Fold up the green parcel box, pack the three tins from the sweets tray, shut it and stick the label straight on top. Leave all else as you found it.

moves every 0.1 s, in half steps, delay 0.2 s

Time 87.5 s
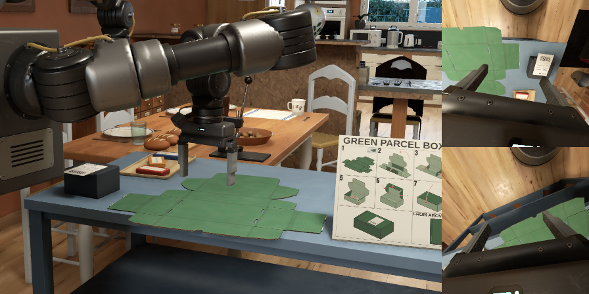C513 R494590562500600500414500550110e530511514 L433557631500600500413500550110e372481620

hold
L491512499502518499500e489492500
L477530501503546501500e474488506
L463544499504568500500e465492516
L458548502504576500500e462504523
L457552500504578500500e462514530
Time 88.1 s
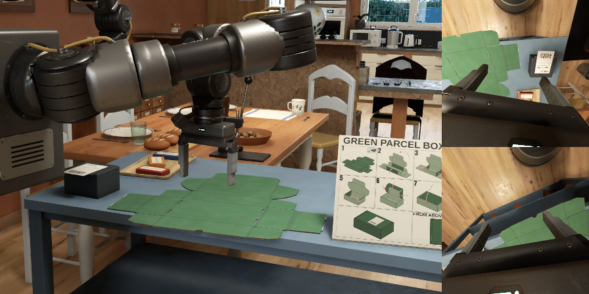C513 R495590561500600500414500550110e530511514 L430561630500600502428499569110e369479621

L460552501504578500500e463516527
L461550500504576500500e466512524
L461550500504576500500e469510521
L459550499505576502500e472510517
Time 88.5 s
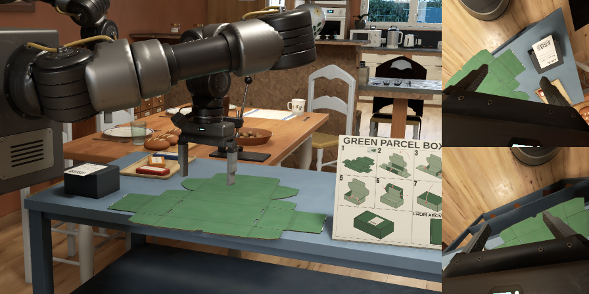C513 R494590562500600500414500550110e530511514 L422571631502600505471496596110e362482627

L459550499506576504500e476510516
L459552499508578503500e480512514
L461550500508578503500e480512514
L460550501506578504500e480514514
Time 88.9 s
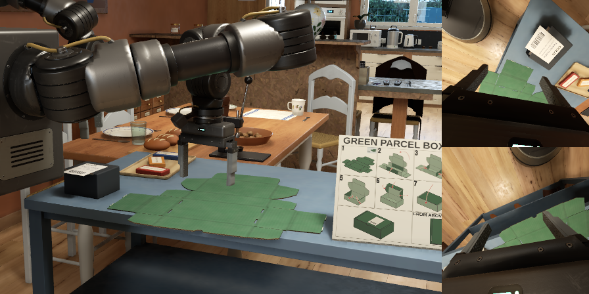C513 R494590562500600500414500550110e530511514 L415581631503600508521492597110e357484630

L460550501507576506500
L459550499507578506500
L461552498509578505500
L461550500509576505500e479536523
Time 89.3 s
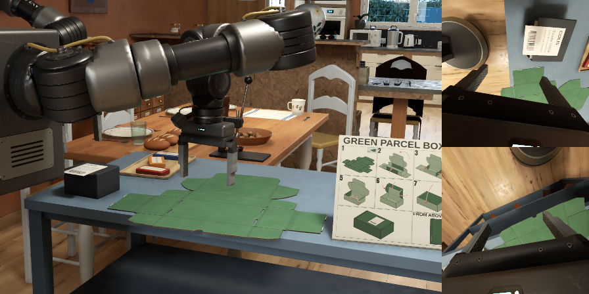C513 R494590562500600500414500550110e530511514 L407591631504599510567489574110e354487633

L461550500509576507500e474550532
L460552501508576510500e472556532
L460552501508576510500e469562531
L460552501510576509500e470556527
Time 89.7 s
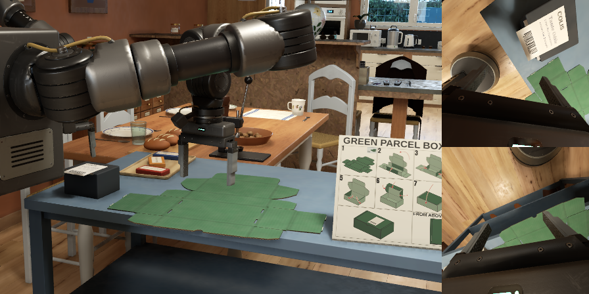C513 R494590562500600500414500550110e530511514 L400600631506599513594490532110e349495638

L461550498509578507500e470550522
L470538499507560506500e476538516
L483520500503532503500e484524508
hold
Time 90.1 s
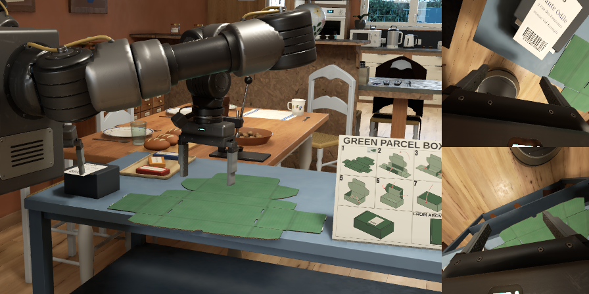C513 R494590562500600500414500550110e530511514 L392610631507598516599495484110e344505642

hold
hold
B499500499
B490500490
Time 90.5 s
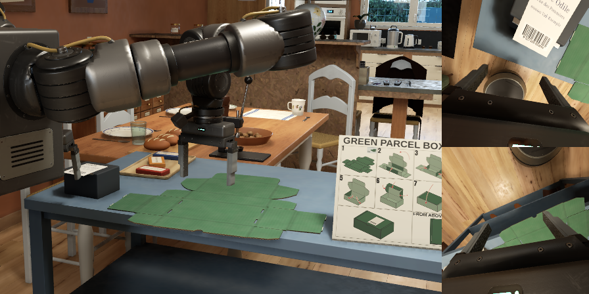C513 R495590562500600500414500550110e530511514 L392610631508598516598496480110e343506643

L499500498 B476501475
R499498492 L500498494 B460501459
L499492487 B449502449
B443503443
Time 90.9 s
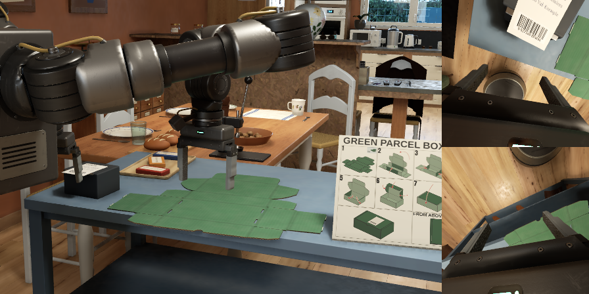C513 R494591548500600499417500556110e525511497 L396611623509599515597495474110e347506637

R496496495 B444503442
B450502450
B462501463
B476501477
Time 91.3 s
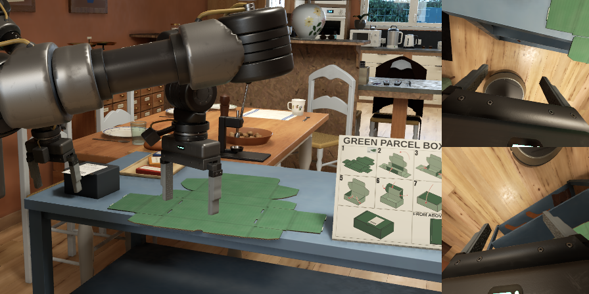C513 R485590508500600500427500568110e510511455 L401610598511598514591496459110e356506621

B493500489
R503502507 L501504504 B509500491
B523500482
L504504505 B536499471
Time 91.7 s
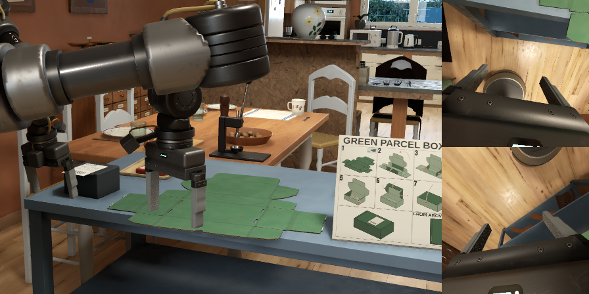C513 R483590498500600500430500572110e505511444 L403610593512598514589495455110e360506618

R506504500 B546499460
L506500500 B554498453
B561497447
L502500499 B567497442
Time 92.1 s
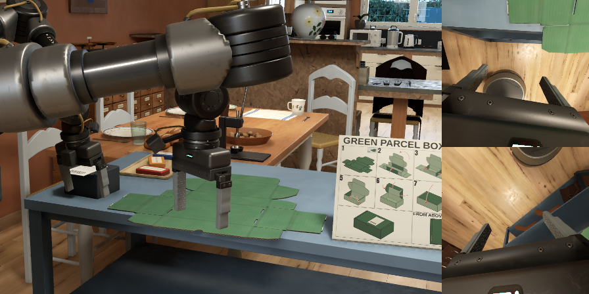C513 R498590497500600500438500578110e514511441 L428610599513598512584495446110e387506628

L504502500 B568497443
R502500499 B568497442
B565497444
B558497450
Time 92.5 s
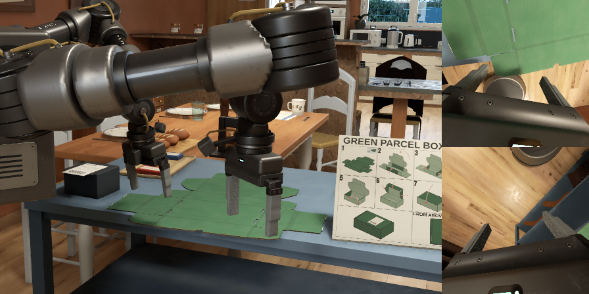C513 R522590491500600500452500588110e528511432 L470611603515598509574495433110e434506638

B551498456
B541498465
R496498501 B529499475
L494498500 B517499486
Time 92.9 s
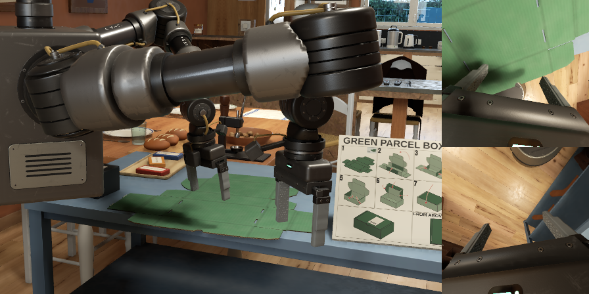C513 R539590483500600500463500593110e537511424 L502611601516598508565496424110e470506641

R494498502 L492496501 B506500499
B501500511
B501500525
L499500503 B502500539
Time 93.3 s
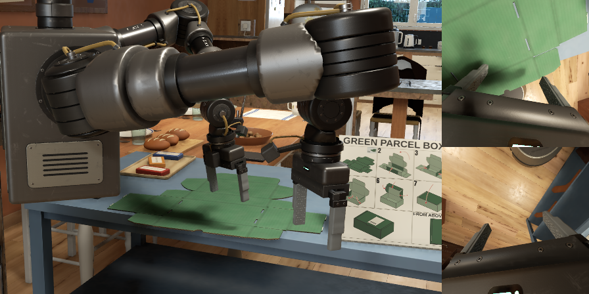C513 R542590483500600500465500594110e540511424 L506610601516598508563496423110e476506642

R504500505 B503500551
L500502504 B504500561
B505500569
B505500576
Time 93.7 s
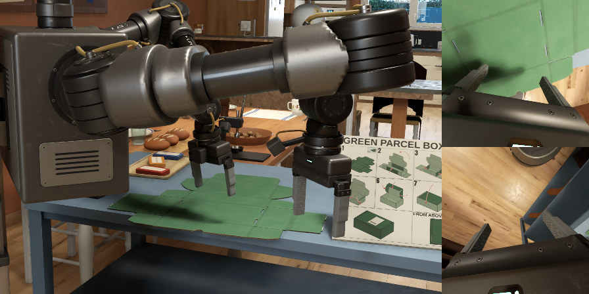C513 R546590501500600500453500588110e552511443 L495610614515598510573496432110e459506649

R499500503 B505500578
B505500580
B505500578
B505500572
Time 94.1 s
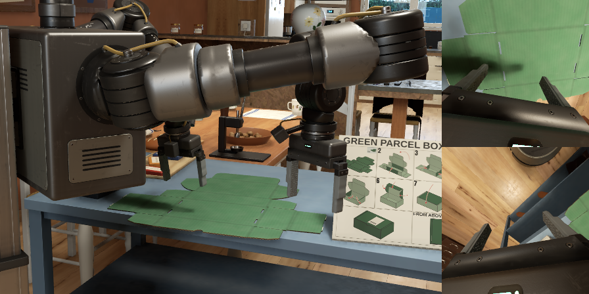C513 R548590532500600500434500575110e566511477 L472610630512598513587496450110e429506657

B504500566
B504500558
B503500545
R500500496 B502500532
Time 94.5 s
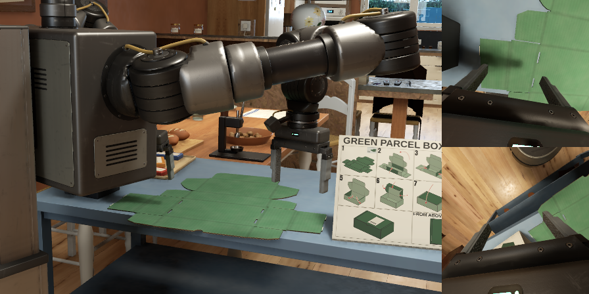C513 R543590559500600500421500561110e572511507 L450610640510598515595495468110e403506658

B501500520
L503498497
R503498497
L504500499
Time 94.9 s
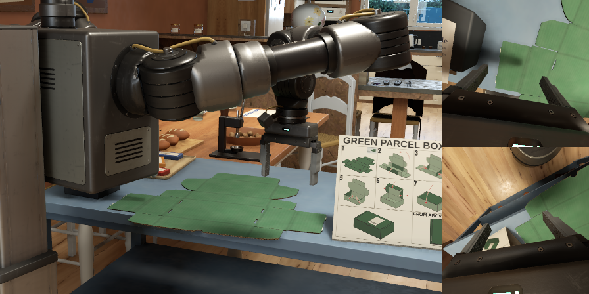C513 R540590567500600500417500556110e572511518 L442610643509598515597495474110e394506657

hold
R498500501
hold
hold
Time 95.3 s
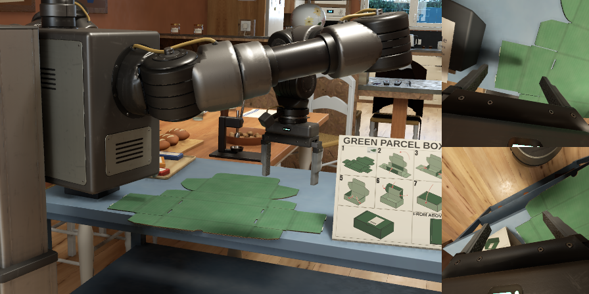C513 R540590567500600500417500556110e572511517 L443610642509598515596495474110e394506657

hold
R503502514501468497500e490472513 L503500497
R507504529500436496500e478442526 L505500496
R512504541502414493500e467424537 L503504497
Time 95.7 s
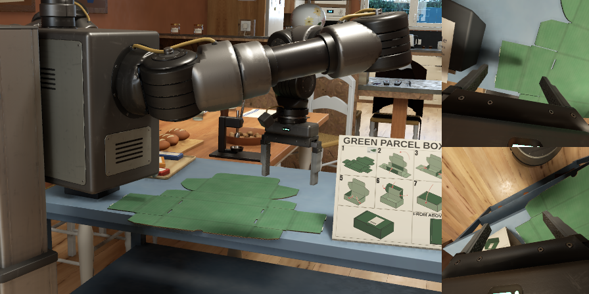C513 R540590567500600500414500551110e572510518 L443610642509598515596496474110e395506657

R512504541500410494500e471442535 L501510497
R512504541502412493500e478470532 L499512498
R511506539502412493500 L501512497
R511506539502412493500 L502510499
